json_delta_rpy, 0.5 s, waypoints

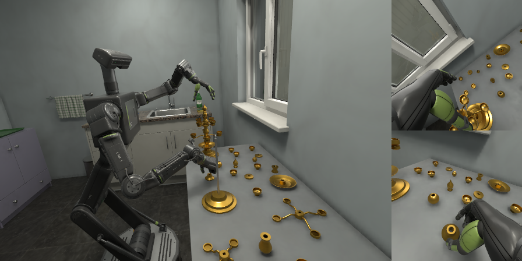R 488 -75 55, -8 46 -88, 99 15 -1, 30, tips 15 15 124, 15 78 125, 6 43 75, -10 40 66, -22 39 60. L 505 150 423, 0 0 -100, -100 0 0, 96, tips 15 12 123, 21 -106 124, 4 -106 125, -13 -107 122, -28 -104 102. Base. Camera 408 -1028 572, 3 96 -28, 100 -5 -8

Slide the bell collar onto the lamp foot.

{"right": {"position": {"x": 0.6, "y": 4.9, "z": -11.1}, "rotation": {"roll": 0.1, "pitch": -0.2, "yaw": 0.0}, "grip": 0.23, "thumb": {"thumb_x": 0.0, "thumb_y": 6.0, "thumb_z": 0.0}, "index": {"index_x": 0.0, "index_y": -5.0, "index_z": 0.0}, "middle": {"middle_x": 0.0, "middle_y": 0.0, "middle_z": 0.1}, "ring": {"ring_x": 0.0, "ring_y": 0.0, "ring_z": 0.6}, "little": {"little_x": 1.0, "little_y": -0.3, "little_z": -0.3}}, "left": {"position": {"x": 0.0, "y": -0.1, "z": 0.0}}}
